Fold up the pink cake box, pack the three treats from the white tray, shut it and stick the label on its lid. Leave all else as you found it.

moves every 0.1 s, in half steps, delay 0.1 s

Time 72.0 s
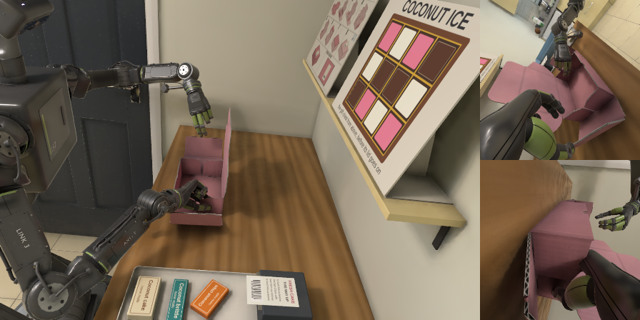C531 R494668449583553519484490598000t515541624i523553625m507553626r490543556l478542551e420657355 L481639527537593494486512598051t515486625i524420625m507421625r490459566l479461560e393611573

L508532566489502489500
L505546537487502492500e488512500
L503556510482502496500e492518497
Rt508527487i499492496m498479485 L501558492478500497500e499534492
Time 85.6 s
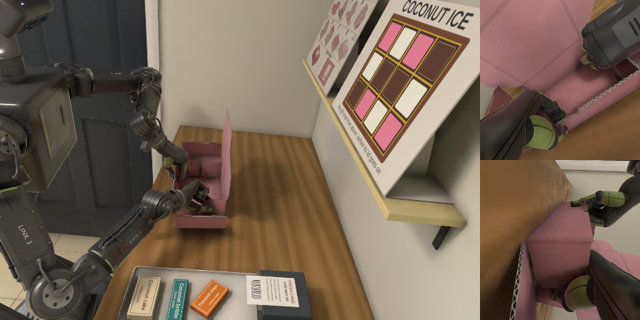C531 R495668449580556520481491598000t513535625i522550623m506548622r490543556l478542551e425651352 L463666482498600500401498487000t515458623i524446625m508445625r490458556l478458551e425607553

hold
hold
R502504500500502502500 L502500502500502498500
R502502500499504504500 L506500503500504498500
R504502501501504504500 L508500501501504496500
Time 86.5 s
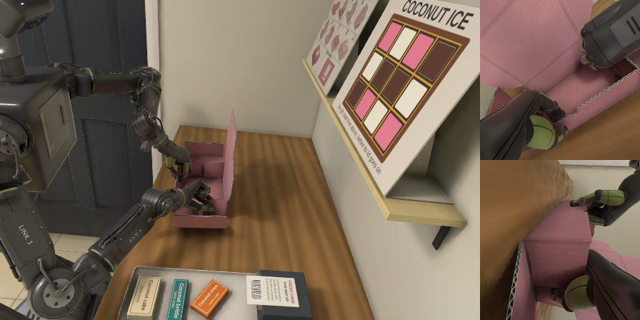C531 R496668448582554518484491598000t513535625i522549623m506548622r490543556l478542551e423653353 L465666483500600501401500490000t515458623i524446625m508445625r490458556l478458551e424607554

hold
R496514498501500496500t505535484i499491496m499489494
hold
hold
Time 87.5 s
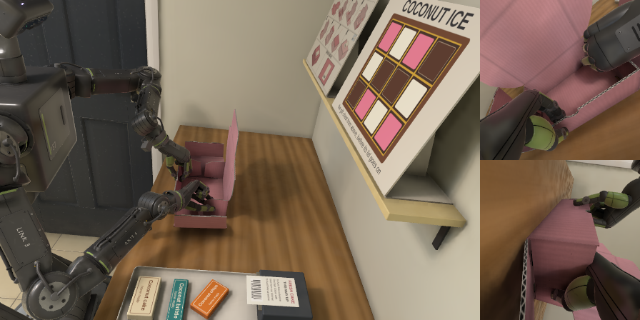C531 R496668448585549518485491598000t514536625i524549623m506549623r490543556l478542551e421655353 L465666482500600501401500490002t515461624i524444625m508444625r490458556l478458551e424606554

L499426510501508496500t500529499i500478500m499479500l500501503e485456520
L497426522501516494500t500526499i500483501r500501507l501502506e467458536
L497428542499530490500t500511500l501500503
R498514500t506533484m499487492 L499434556500542488500t500500501r500500504l500500503
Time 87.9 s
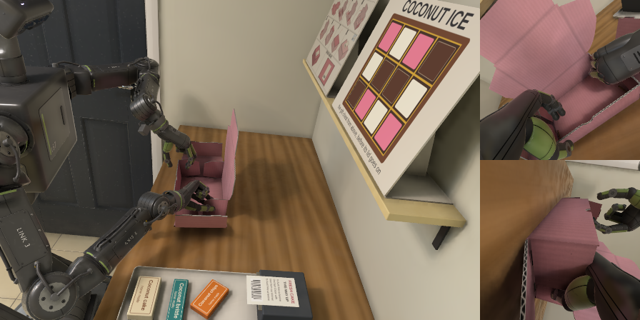C531 R496668448585549518485491598000t514536625i524549623m506549624r490543556l478542551e421655353 L465651485503600501400503496049t515487624i524423625m507423625r490459561l478460555e421598558

L503446569500550486500t500496501r500500502l500500502
L511460574502554484500r500500502
L519472575504556484500m499499501
L521482569504554484500l500500501
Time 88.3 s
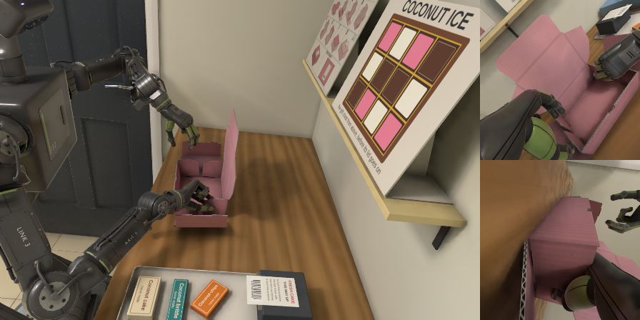C531 R496668449585549518485491598000t514536625i524549623m505549623r490543556l478542551e421655353 L467640498513599498406513530050t515486625i524421626m507421625r490460565l478460558e397594572

Ri497490495m500486492 L524490562504550484500
L525496558504546484500
L523502553502544484500l501501501
L524510549500544484500
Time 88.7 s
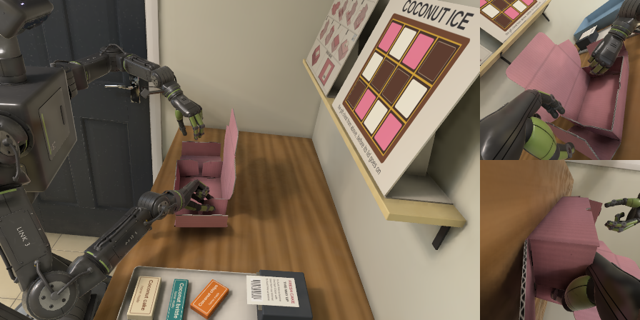C531 R496668449585549518485491598000t514536625i525549623m505549623r490543556l478542551e421655353 L472637512523597493425522563051t515486625i524421626m506420626r490460566l478460559e384595576

L526514548498544484500
Re490508503 L527524542494544481500e515540496
L528536536489546478500e525556491
L530550532483546478500e538560485
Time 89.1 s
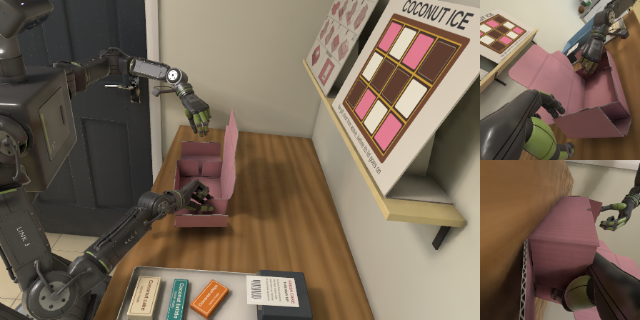C531 R496668449585549518485491598000t514536625i525548623m505549623r490543556l478542551e421655353 L479642524532593480455533583051t515486625i524421626m506420626r490460566l479461560e385603576

L535556529477548475500e560564473
Rt507533485i495490495 L528546520481538477500
L513522508
L502502500
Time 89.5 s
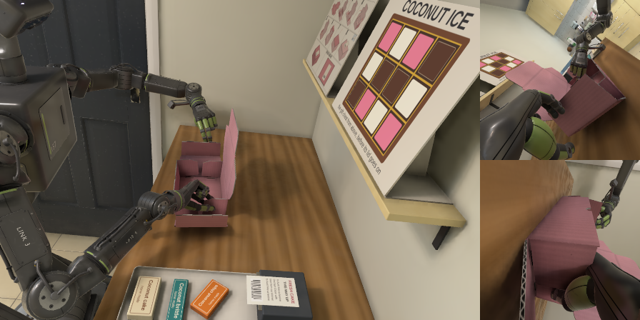C531 R496668449585549518485491598000t514536625i524549623m505549623r490543556l478542551e421655353 L485651529537583459486549586051t515486625i524421626m506420626r490460566l479461560e394613572

L498496498502500498500
hold
Ri499491496
L493502491498498502500
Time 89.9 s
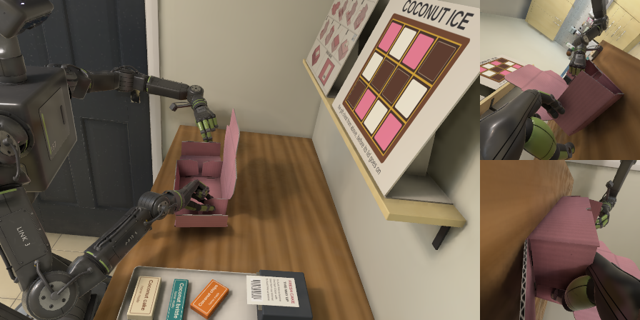C531 R496668449585549518485491598000t514536625i521549623m505549623r490543556l478542551e421655353 L485652529538582458488550586051t515486625i524421626m506420626r490460566l479461560e395614571

L483506476494496501500e481514504
L480508463492496501500e475520503
Ri498490495 L485508458490496503500e488524498
L496504453488500502500e497530492
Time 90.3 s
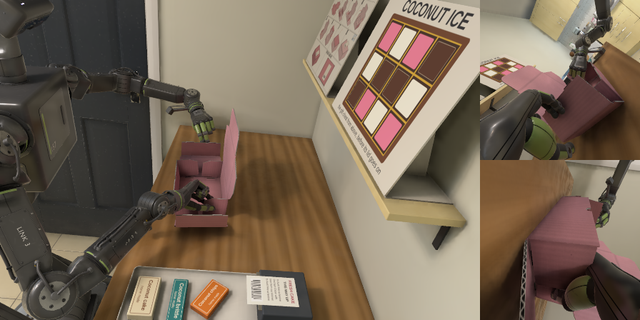C531 R496668449585549518485491598000t514536625i523549623m505549623r490543556l478542551e421655353 L483653524538581455485553583051t515486625i524421626m506420626r490460566l479461560e392616572

L503506448486502502500e508538485
L505506446488502500500e510538483
Ri496489494m499486491 L505506446490500499500e508538483
L503506448496500499500i500499500e508528485
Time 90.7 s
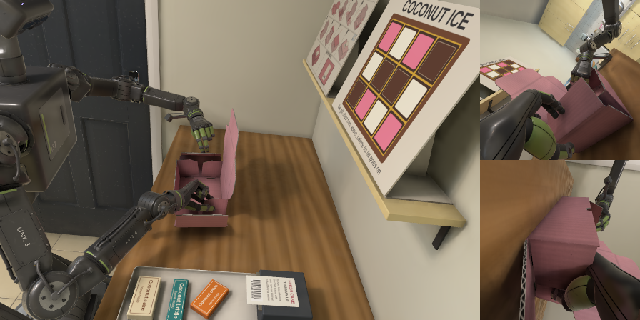C531 R496668449585549518485491598000t514536625i524548623m505549623r490543556l478542551e421655353 L483655513537577447485561578050t515486625i524421626m506420626r490460566l479461560e393623569

L505506448506500501500i500499499
L506504450520500503500
L510504453531500506500
L508500467530500504500
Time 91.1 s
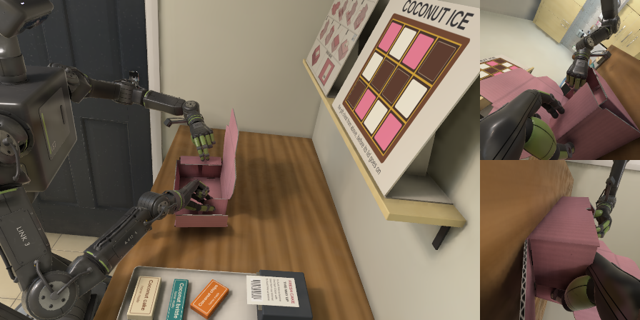C531 R496668449585549518485491598000t514536625i523548623m507549623r490543556l478542551e421655353 L485657503535581454484554583051t515486625i524420625m506420626r490460566l479461560e396626567

L504498482516500502500
hold
Rt508533484m498487492
hold
Li499501501
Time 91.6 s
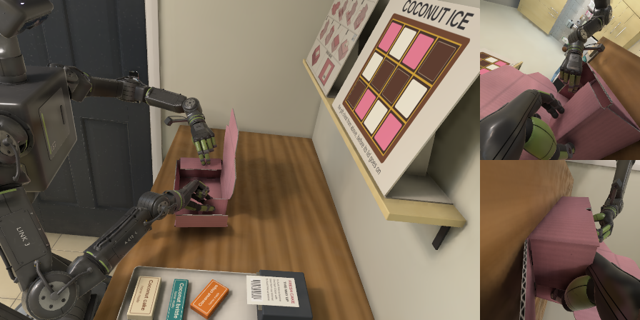C531 R496668449585549518485491598000t514536625i523548623m506549623r490543556l478542551e421655353 L486657500534586462483545588052t515487625i524420625m506420626r490460566l479461560e400622567

hold
Lt500498500
L498498498t500498499i500501500
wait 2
L499506492522500501500i501501500
L498516488542498503500
L498518486548498502500
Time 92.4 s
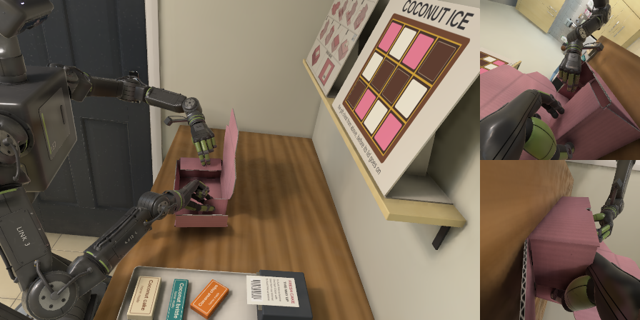C531 R496668449585549518485491598000t514536625i523548623m506549623r490543556l478542551e421655353 L486658500533588467483540590051t515486624i523420626m506420626r490460566l479461560e401621567

L500518488546498500500
L499510492531498498500t500500501
Le508488499
L498500500502500500500
